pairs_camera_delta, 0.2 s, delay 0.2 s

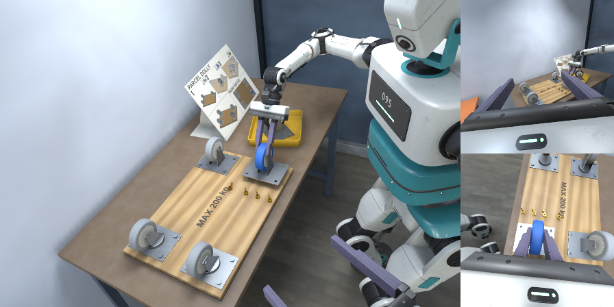R 115 -10 1192, -13 97 21, -86 -22 45, 30. L 119 181 528, -53 -43 73, 82 -47 32, 128. Base. Camera 919, -15 -75 -64

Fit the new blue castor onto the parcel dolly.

R: position x=+0 y=+1 z=-1 rotation rx=-0.1 ry=-0.1 rz=+0.1 grip=-29 | L: position x=+0 y=+0 z=+0 | base forward=+0 left=+0 turn_left=+0.0
